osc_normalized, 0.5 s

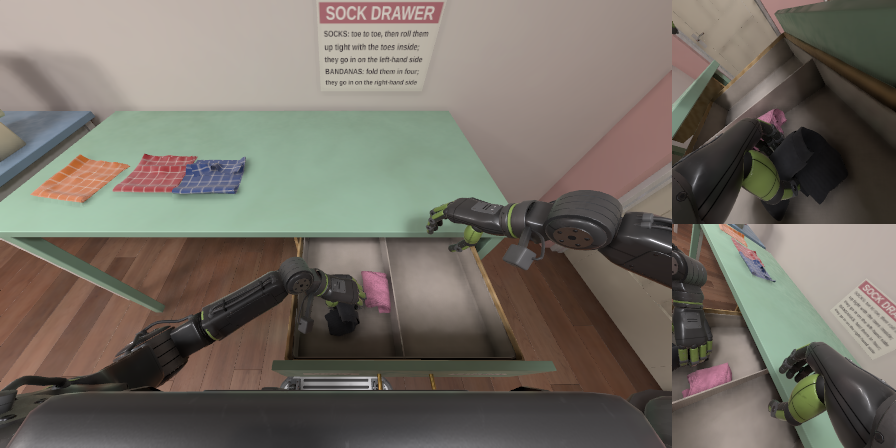R 383 -243 277, 11 10 -99, 77 62 15, 42, tips 15 18 125, 21 76 125, 4 75 125, -13 76 122, -27 78 109. L 308 -27 39, 1 -5 -100, -7 100 -5, 50, tips 15 -15 124, 21 -79 125, 4 -79 125, -13 -80 122, -28 -82 109. Base. Head 0 52. Camera 96 -2 694, 62 0 -79, 0 -100 0

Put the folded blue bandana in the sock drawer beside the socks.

[0.000, 0.000, 0.000, 0.000, 0.000, 0.000, 0.12, 0.000, 0.000, 0.000, 0.000, 0.000, 0.000, 0.000, 0.000, 0.000, 0.000, 0.000, 0.000, 0.000, 0.000, 0.000, -0.006, 0.014, 0.008, 0.065, 0.014, 0.000, -0.15, -0.001, 0.008, 0.000, 0.000, -0.006, 0.000, 0.000, 0.000, 0.000, 0.000, -0.009, 0.000, 0.000, -0.006, 0.000, 0.000, 0.000, 0.000, 0.000, 0.000]
